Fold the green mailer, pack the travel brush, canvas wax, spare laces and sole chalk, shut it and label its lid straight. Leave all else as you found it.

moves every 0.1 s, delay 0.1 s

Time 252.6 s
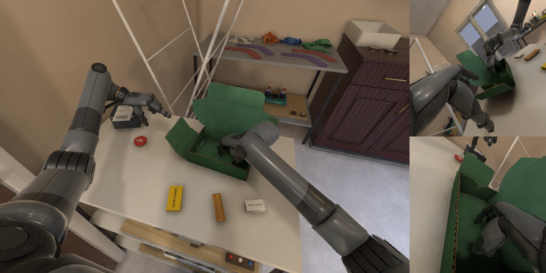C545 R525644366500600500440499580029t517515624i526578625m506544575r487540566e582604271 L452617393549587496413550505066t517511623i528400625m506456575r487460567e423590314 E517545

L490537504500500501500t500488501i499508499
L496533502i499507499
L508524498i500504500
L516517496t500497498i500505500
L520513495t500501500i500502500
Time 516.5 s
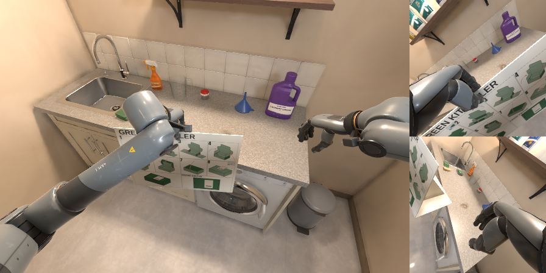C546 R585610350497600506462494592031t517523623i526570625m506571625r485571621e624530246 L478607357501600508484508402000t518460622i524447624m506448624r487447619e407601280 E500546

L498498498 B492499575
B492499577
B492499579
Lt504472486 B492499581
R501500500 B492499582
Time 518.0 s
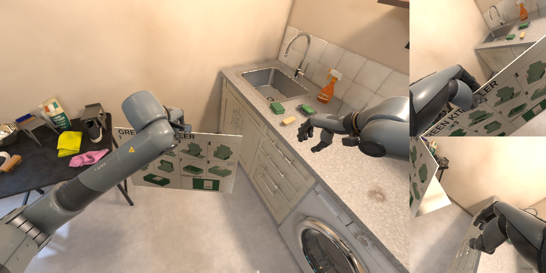C546 R585609350498600506462494592031t517523623i526570625m506571625r485571621e625530247 L478607357501600508484508402000t517460622i524447624m506448624r487447619e408601280 E500546

B495499546
R501500499 L501499499 B496499539
R502500499 B497499531
L502499500 B498499524
B499499516
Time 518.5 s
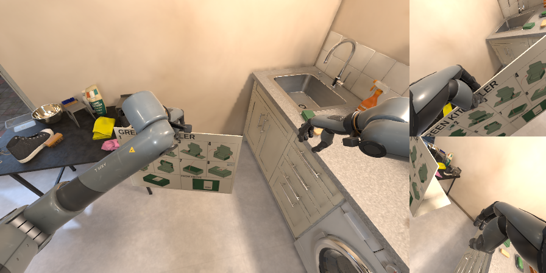C546 R585609350498600506462494592031t517523623i526570625m506571625r485571621e625530247 L478607357501600508484508402000t517460622i524447624m506448624r487447619e408601281 E500546

R502500499 L502499500 B499499508
B500499504
B501499505
B503499510
B504499517
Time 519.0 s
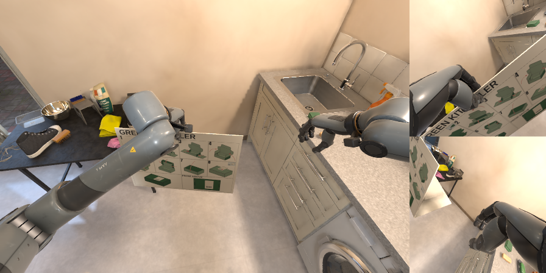C546 R586609350497600506462493592031t517523623i526570625m506571625r485571621e625530246 L478607357501600508484508402000t517460622i524447624m506448624r487447619e408601281 E500546

B505499523
R497500502 L498499501 B506500528
L498499500 B507500533
B508500537
L499499499 B509500541
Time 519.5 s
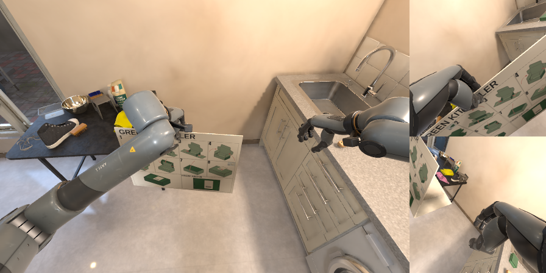C546 R585609350497600506462493592031t517523623i526570625m506571625r485571621e625530247 L478607357501600508484508402000t517460622i524447624m506448624r487447619e408601281 E500546

B510500546
B511500552
B512500557
B514500562
R498499500 B515500566
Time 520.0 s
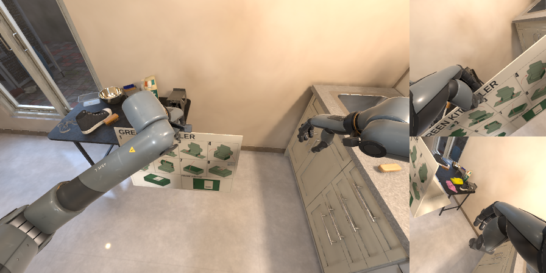C546 R585609350497600506462493592031t517523623i526570625m506571625r485571621e624530247 L478607357501600508484508402000t517460622i524447624m506448624r487447619e408601281 E500546

L499499500 B515501570
B516501575
B517501577
R499500500 L498499499 B517501579
R499500500 B518501583
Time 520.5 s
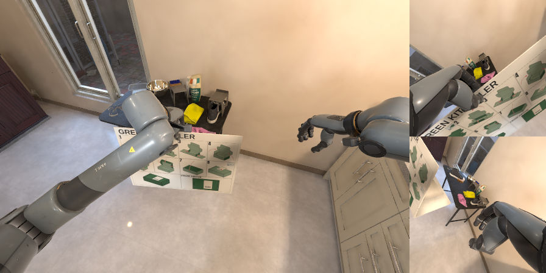C546 R585609350497600506462493592031t517523623i526570625m506571625r485571621e624530247 L478607357501600508484508402000t517460622i524447624m506448624r487447619e408601280 E500546

B519501585
B519502588
B519502591
B520502591
B520502590
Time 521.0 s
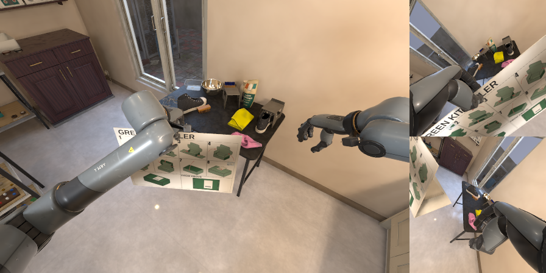C546 R585609350497600506462494592031t517523623i526570625m506571625r485571621e624530247 L478607357501600508484508402000t517460622i524447624m506448624r487447619e408601280 E500546

B520502592
B521502593
B521502591
Lt504473487i498521489m500509495 B521502592
B520502591
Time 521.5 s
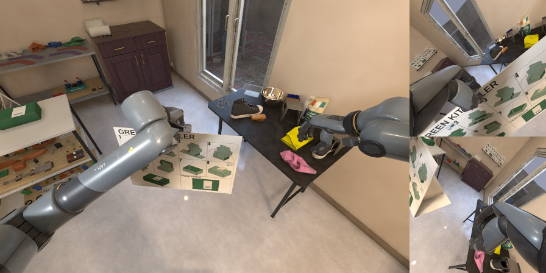C546 R585609350497600506462494592031t517523623i526570625m506571625r485571621e624530247 L478607357501600508484508402000t517460622i524447624m506448624r487447619e407601280 E500546

B520502591
B519502588
B519502586
B519502585
B519502581
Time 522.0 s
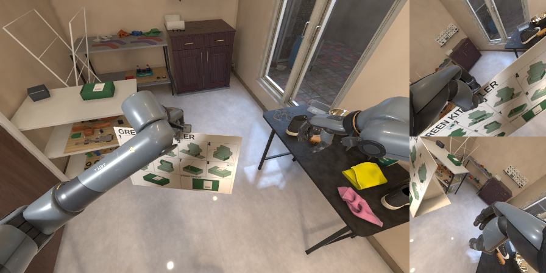C546 R585609350497600506462494592031t517523623i526570625m506571625r485571621e625530247 L478607357501600508484508402000t517461622i524447624m506448624r487447619e408601280 E500546

B519502580
B518502577
B516502573
B516502569
B516502566
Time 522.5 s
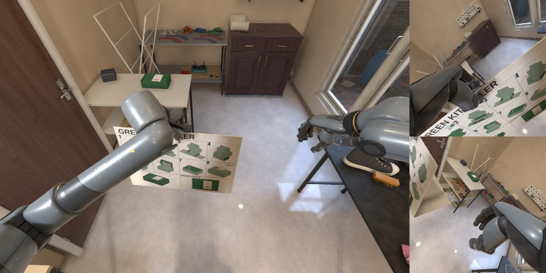C546 R585609350497600506462494592031t517523623i526570625m506571625r485571621e625530247 L478607356501600508484508402000t517461622i524447624m506448624r487447619e408601280 E500546

B515502562
L501499500 B513502558
R501500499 B512502554
B512502550
L500498498 B511502545
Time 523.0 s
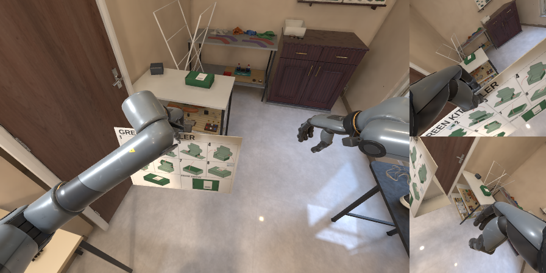C546 R585609350497600506462494592031t517523623i526570625m506571625r485571621e625530246 L478607357501600508484508402000t517461622i524447624m506448624r487447619e408601280 E500546

B509502541
B508502536
B507501532
R501499499 L501498499 B506501527
B505501523
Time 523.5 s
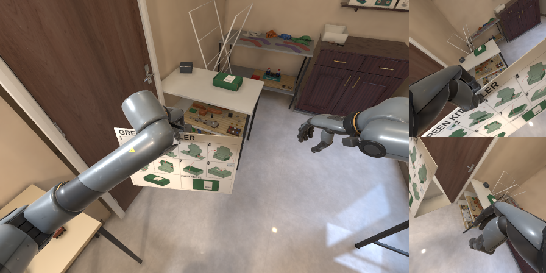C546 R585609350498600506462494592031t517523623i526570625m506571625r485571621e625530247 L478607357501600508484508402000t517461622i524447624m506448624r487447619e408601280 E500546

B504501519
R501500498 L501499499 B503501513
B502501508
hold
B507501501
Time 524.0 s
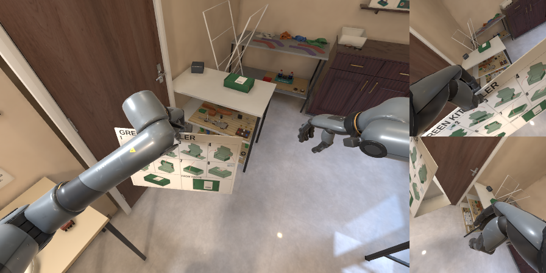C546 R586609350498600506462494592031t517523623i526570625m506571625r485571621e625530246 L478607357501600508484508402000t517461622i524447624m506448624r487447619e408601280 E500546

B518501499
B530501494
B540500487
R500503508 B549500485
B555499485
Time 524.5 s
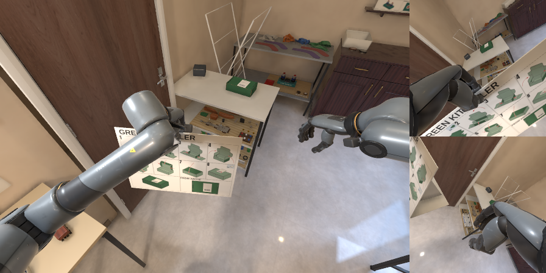C546 R586609350498600506462493592031t517523623i526570625m506571625r485571621e625530247 L478607357501600508484508402000t517460622i524447624m506448624r487447619e409601281 E500546

B559499485
B560499486
B558499488
B555498488
B547498489
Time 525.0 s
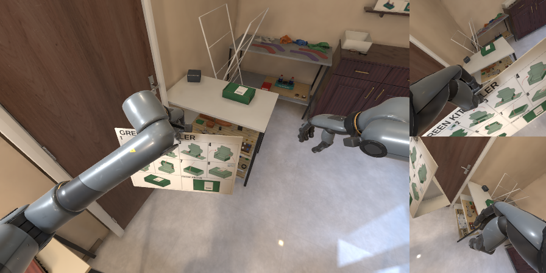C546 R586609350498600506462494592031t517523623i526570625m506571625r485571621e625530246 L478607357501600508484508402000t517461622i524447624m506448624r487447619e408601280 E500546

B539498492
B528498495
B516498498
hold
hold
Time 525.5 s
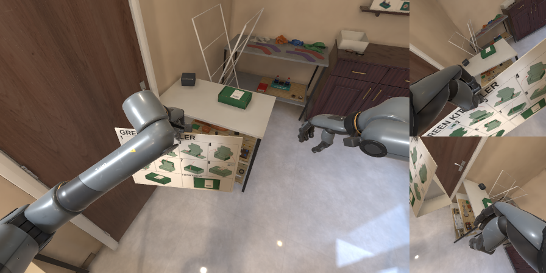C546 R585610350497600506462494592031t517523623i526570625m506571625r485571621e624530245 L478607356501600507484507402000t517461622i524447624m506448624r487447619e408601279 E500546

hold
hold
hold
hold
hold
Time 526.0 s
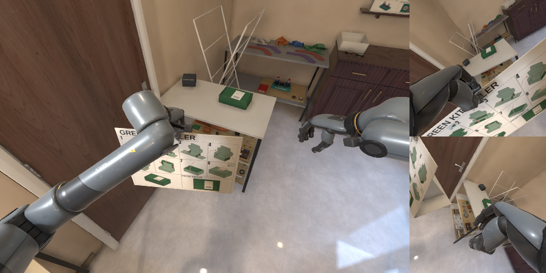C546 R586609350497600506462494592031t517523623i526570625m506571625r485571621e625530246 L478607357501600508484508402000t517461622i524447624m506448624r487447619e408601280 E500546

hold
hold
B502500500
B508500500
B518500501
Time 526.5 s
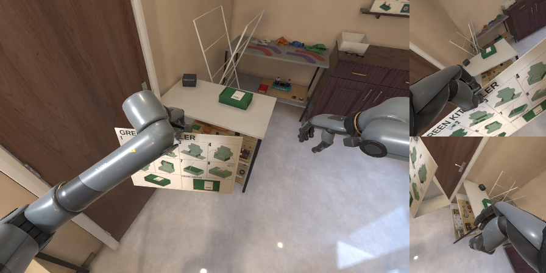C546 R586609350498600506462493592031t517523623i526570625m506571625r485571621e625530247 L478606357501600508484508402000t517461622i524447624m506448624r487447619e408601281 E500546

B530500502
B539500506
B548501507
B554501507
B558501506
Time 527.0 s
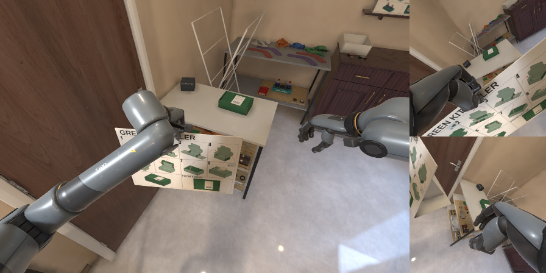C546 R585609350497600506462493592031t517523623i526570625m506571625r485571621e625530246 L478607357501600508484508402000t517461622i524447624m506448624r487447619e408601281 E500546

B561501504
B561501504
B560501503
B557501502
B551501502
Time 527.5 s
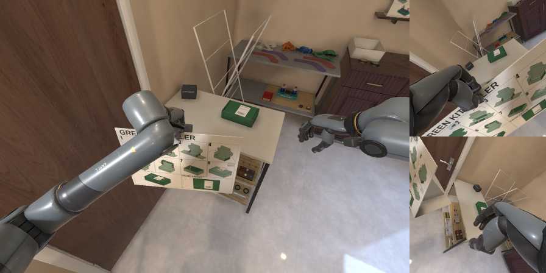C546 R585609350497600506462494592031t517523623i526570625m506571625r485571621e625530243 L478607357501600508484508402000t517461622i524447624m506448624r487447619e408601277 E500546

B543501501
B533501500
B524501498
B513501498
B506501497
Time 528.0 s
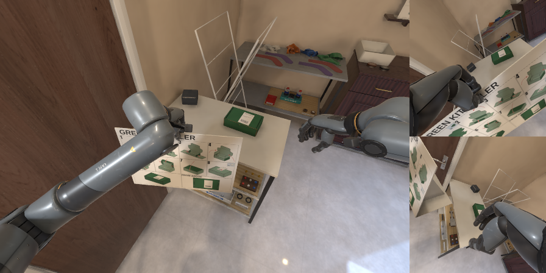C546 R586610350498600506462494592031t517523623i526570625m506571625r485571621e625530245 L478607356501600507484508402000t517461622i524447624m506448624r487447619e408601279 E500546

B509501496
B520501495
B532501494
B541501491
B548500489
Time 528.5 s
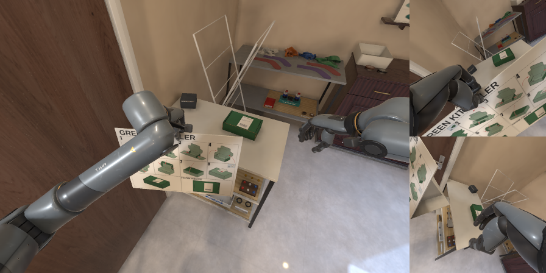C546 R586609350498600507462493592031t517523623i526570625m506571625r485571621e625530248 L478606357501600508484508402000t517461622i524447624m506448624r487447619e408601282 E500546

B555500487
B560500487
B562500488
B561500487
B560499487
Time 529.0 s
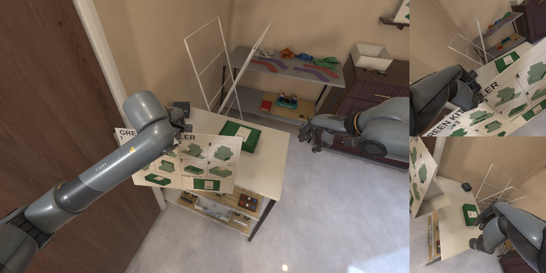C546 R585609350497600506462493592031t517523623i526570625m506571625r485571621e625530247 L478607357501600508484508402000t517461622i524447624m506448624r487447619e408601281 E500546

B555499488
B550499490
B542500493
B534500493
B523500495
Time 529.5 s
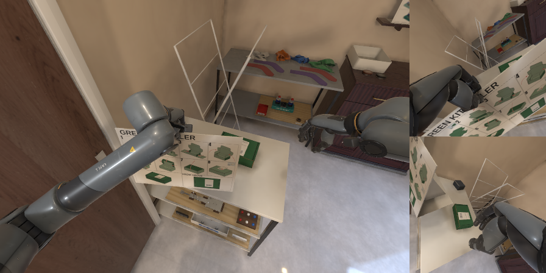C546 R585610350497600506462494592031t517523623i526570625m506571625r485571621e625530245 L478607356501600507484507402000t517461622i524447624m506448624r487447619e408601279 E500546

B513500496
B507500499
B514500501
B528500502
B542500501
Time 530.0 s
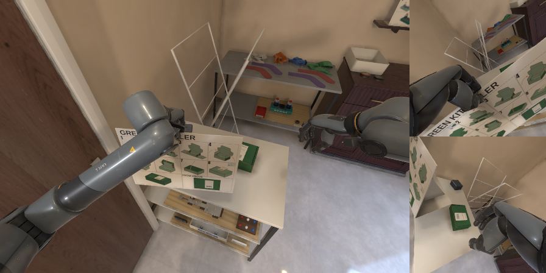C545 R585608351497600507462492592031t517523623i526570625m506571625r485571621e625530250 L478606358501600509484509402000t517461622i524447624m506448624r487447619e408602285 E500546

Lt503474488m500508496 B549500499
B549500498
B542500498
B531500499
B517500499
